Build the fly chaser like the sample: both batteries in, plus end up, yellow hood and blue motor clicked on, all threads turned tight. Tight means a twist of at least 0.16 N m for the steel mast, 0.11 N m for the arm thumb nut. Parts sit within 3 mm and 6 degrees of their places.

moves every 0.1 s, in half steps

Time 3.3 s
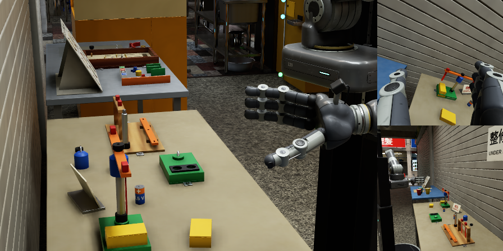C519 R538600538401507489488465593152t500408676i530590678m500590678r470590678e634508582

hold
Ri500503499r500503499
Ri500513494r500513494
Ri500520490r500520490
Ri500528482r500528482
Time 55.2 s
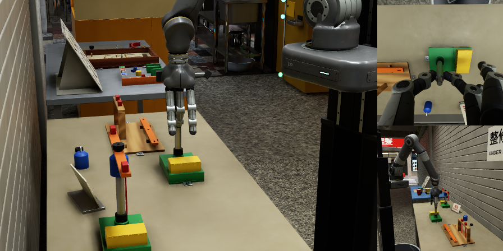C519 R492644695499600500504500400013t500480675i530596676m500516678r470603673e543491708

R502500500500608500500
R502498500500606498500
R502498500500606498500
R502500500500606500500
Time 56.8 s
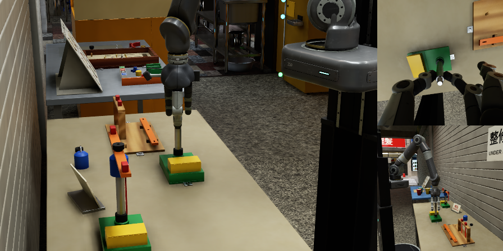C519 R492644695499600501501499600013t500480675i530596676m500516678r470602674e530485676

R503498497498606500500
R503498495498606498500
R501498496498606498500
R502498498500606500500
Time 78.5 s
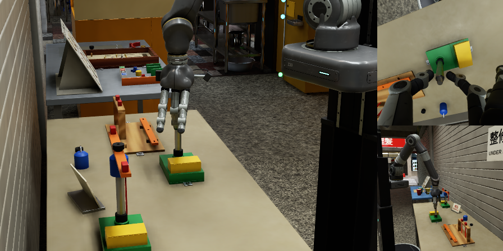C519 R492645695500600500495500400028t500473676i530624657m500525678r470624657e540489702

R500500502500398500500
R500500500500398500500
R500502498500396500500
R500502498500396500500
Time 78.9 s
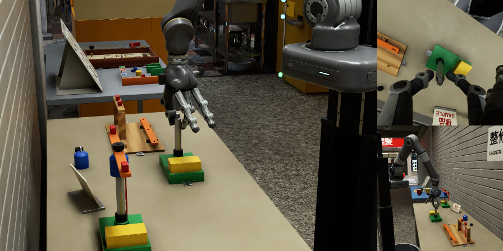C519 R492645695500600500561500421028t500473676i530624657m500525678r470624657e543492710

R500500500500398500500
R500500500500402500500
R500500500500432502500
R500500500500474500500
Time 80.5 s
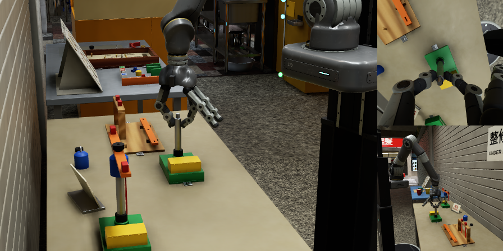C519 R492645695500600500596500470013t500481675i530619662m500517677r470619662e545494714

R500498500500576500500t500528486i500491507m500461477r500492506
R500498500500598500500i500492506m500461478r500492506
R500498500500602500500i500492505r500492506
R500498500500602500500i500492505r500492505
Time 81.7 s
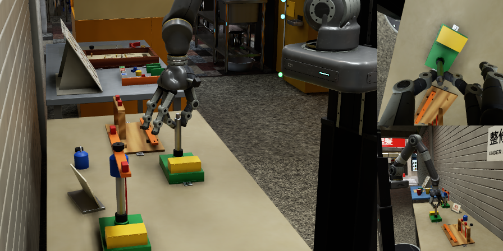C519 R492645695500600500413500451013t500481675i530599675m500517677r470595676e537488695

R500498500500602500500
R500498500500602500500
R500498500500602500500
R500498500498602500500
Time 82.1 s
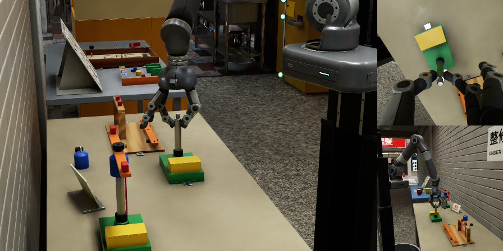C519 R492645695500600500404500528013t500481675i530598675m500517677r470595676e534486687

R500496500498602500500
R500496500500602500500
R500498500500600500500
R500498500500602500500
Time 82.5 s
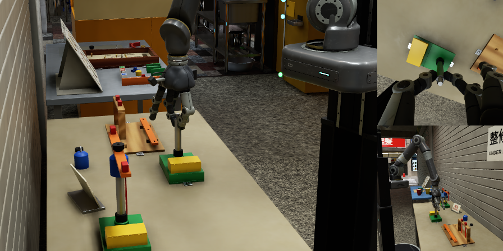C519 R492645695499600500453500588013t500481675i530598675m500517677r470595676e531486680

R500496500500602500500
R500496500500602500500
R500498500500602500500e489502468
R500498500500602500500
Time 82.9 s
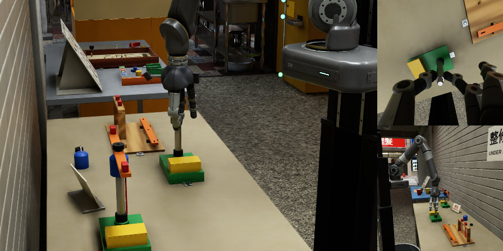C519 R492645695500600500530500595013t500481675i530598675m500517677r470595676e528487671

R502496500500602500500
R502496500498602500500
R502498500498600500500
R502498500500594500500
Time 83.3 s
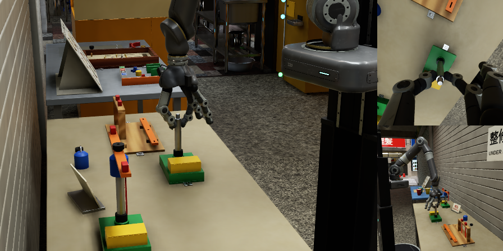C519 R492645695499600500588501547013t500481675i530598675m500517677r470595676e525488663

R500496502500584500500
R500498502500576500500
R501498504500568500500e492508473
R499498506500546500500
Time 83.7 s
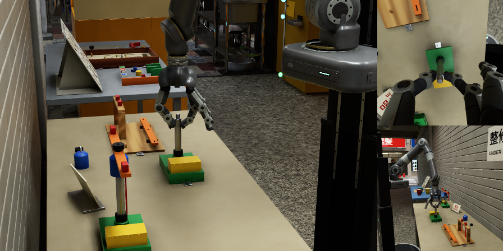C519 R492645694500600499600500495011t500482675i530598675m500516677r470595676e523491655

R500498510500520500500
hold
hold
R500500502500500500500
hold
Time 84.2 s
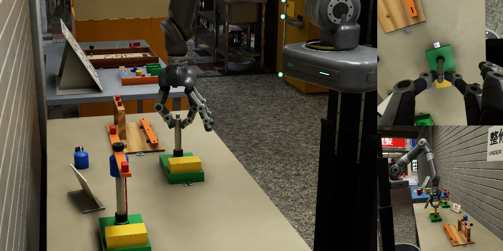C519 R492645693500600499599500490011t500482675i530598675m500516677r470595676e522491653

hold
hold
R500500500
hold
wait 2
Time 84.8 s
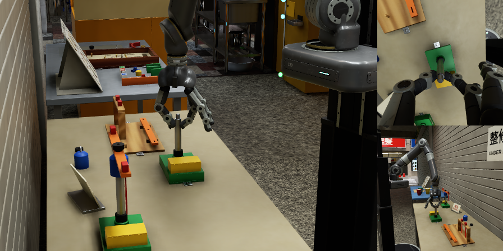C519 R492645693500600499600500490010t500482675i530598675m500516677r470595676e522491653

R502498508t500522489i500499500m500467482
R503496512502502500500t500510496m500485494
R503496512t500499500i500501500m500500501
Rt500498500i500501500m500502500
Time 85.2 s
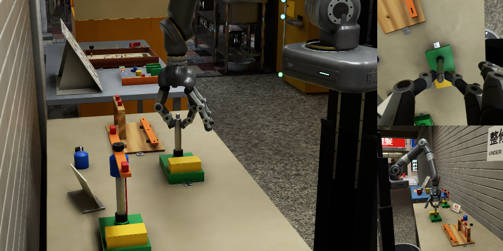C519 R492645694500600500599500490014t500480676i530598675m500518678r470595676e522491653

Rt500497500m500503500
Rt500497499m500503499
Rt500494500i500511494m500505500r500512494
R502500500t500494500i500515491m500505500r500519489
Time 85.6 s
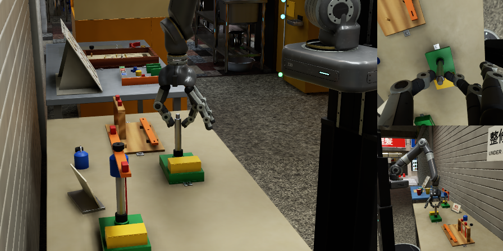C519 R492645695500600500599500489021t500477675i530600675m500521677r470597676e522491653

Ri500514491r500520488
R500498500t500496500i500510493m500504500r500516489
R500482500t500489500i500510492m500511500r500513491
R500460500t500481500i500510491m500519500r500509493
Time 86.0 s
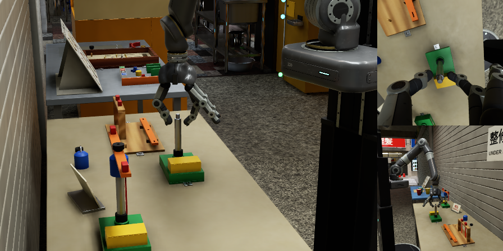C519 R492642695500600500599500489038t500468676i530617663m500530678r470620661e523490653

R500436498t500475500i500508493m500524500r500506495
R492422500500496502500i500506495
R467430501503482505500t500488500m500511500
R441450502504468509500
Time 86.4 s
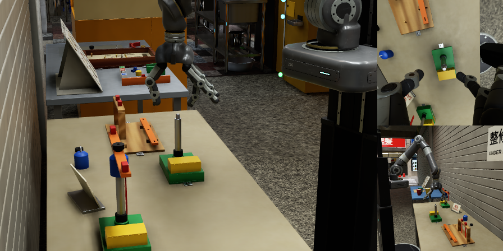C519 R487627695496600501600504499080t500448676i530625657m500551678r470624657e532482648

R421488503506458511500
R413520502509454512500
R408536501509454512500
R409536503511454514500
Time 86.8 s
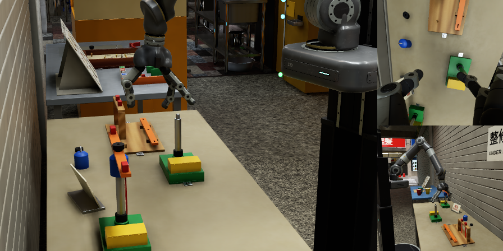C519 R468631696487599505594511533081t500447676i530625657m500551678r470625657e527486652

R411536503513454514500
R412536500513454514500
R410538501515454513500
R411536503515454513500
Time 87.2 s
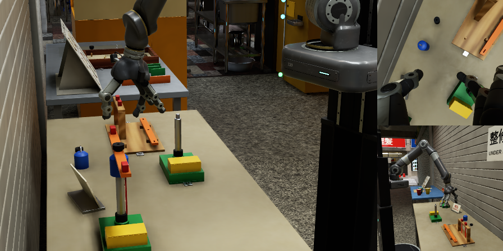C519 R448639696476597508575513565082t500447676i530625657m500551678r470625657e519495657

R410536501517454513500
R410536501519456512500
R410538501519456512500
R415542502519458512500
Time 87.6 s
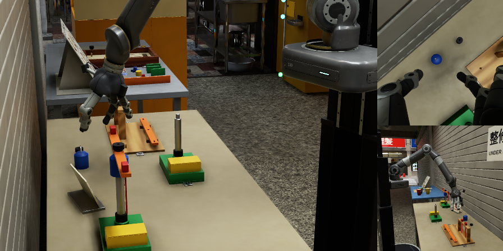C519 R428647697466593512547507588082t500447676i530625657m500551678r470625657e511506662

R429548503519466510500
R449552501514476507500
R471548498507486505500
R488536501503494503500
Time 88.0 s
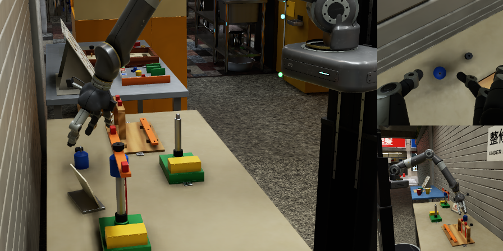C519 R418657697461591513532500595082t500447676i530625657m500551678r470625657e505518664

R498520500
hold
hold
hold
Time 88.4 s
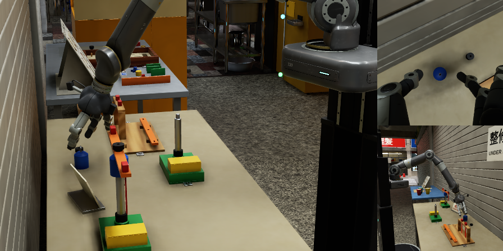C519 R418659697460591513532500595082t500447676i530625657m500551678r470625657e505520666

R500512500t500504500m500496500
R500524500t500505500m500495500
R502536500m500495500
R500544500t500505500m500495500
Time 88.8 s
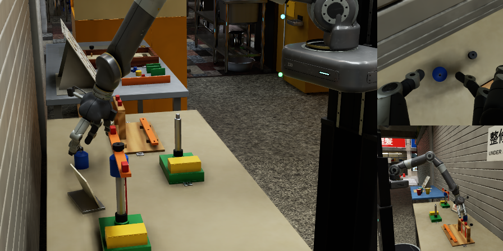C519 R418664697460591513532500595074t500450676i530625657m500548678r470625657e503523667

R500548500t500505500m500495500
R500544500t500505500m500495500
R500532500t500505500m500495500
R500518500t500505500m500495500
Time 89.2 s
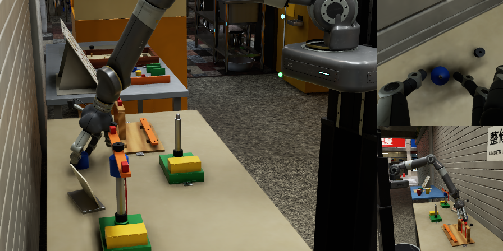C519 R418673697460591513532500595063t500456676i530625657m500542678r470625657e501531668

R502508500t500505500m500495500
Rt500505500m500495500
Rt500505500m500495500
Rt500505500m500495500
